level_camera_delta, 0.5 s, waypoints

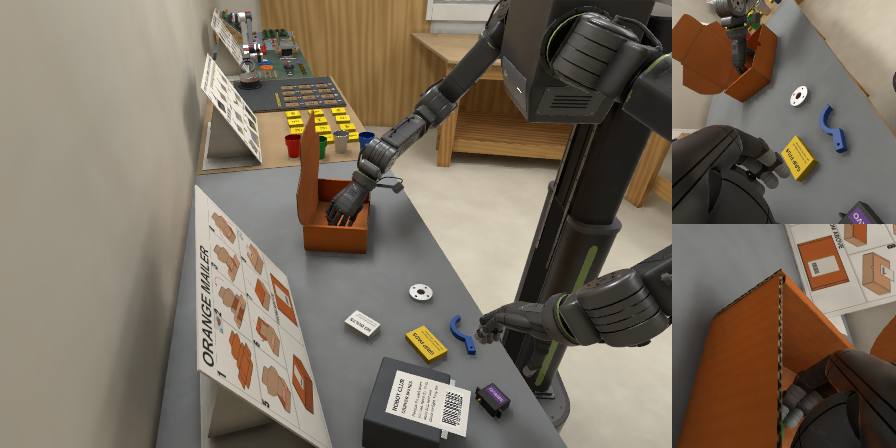R 16 641 917, -22 96 16, -61 -1 -80, 26, tips 16 16 105, 18 51 103, 3 58 105, -11 56 102, -23 57 92. L 260 534 434, -14 99 -7, 45 1 -89, 56, tips 13 -5 105, 18 -74 105, 3 -74 105, -10 -74 102, -24 -76 92. Base. Camera 1463, 0 57 82, 100 1 0

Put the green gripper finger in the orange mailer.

R499504501500500499499t497506500i501519504m501493499r500500500l500500500 L499500500500500500501t500500500i500500500m500500500r500500500l500500500 B500500500
